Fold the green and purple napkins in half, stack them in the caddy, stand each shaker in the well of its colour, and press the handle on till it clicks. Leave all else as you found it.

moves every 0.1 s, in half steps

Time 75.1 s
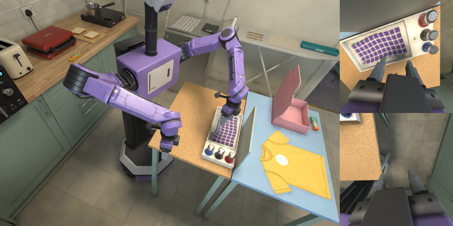C548 R513687358500600500479500402062e436602372 L594691414504600495425500434056e589615495

L580498624497494497500e530502627
L579498625497494497500e523510629
L579498625497494497500e515516628
L581498627498494496500e510526626
L582498625498494496500e504532623
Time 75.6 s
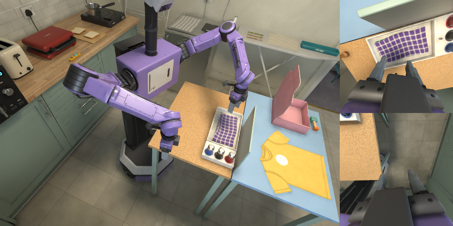C548 R513687358500600500479500402062e436602372 L610690438506600493428499431056e593617521

L582498625498494496500e498540621
L580498624498496496500e492548618
L580498624498494496500e486556616
L580498624498494496500
L582498625498494496500
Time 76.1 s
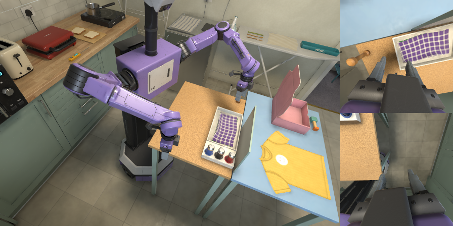C548 R513687358500600500479500402062e436602372 L625689462509599490430499428056e592626544

L582498625498494496500
L580500624497494497500
L577504621498494496500
L571516613498494496500
L563526598
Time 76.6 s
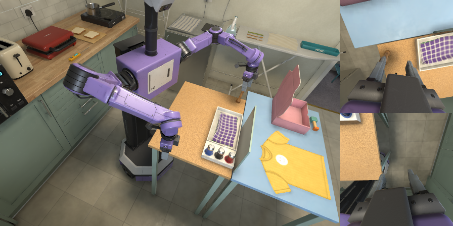C548 R513687358500600500479500402062e436602372 L640690486512599488433499426056e587641560

L544526568
L525516538
hold
hold
hold
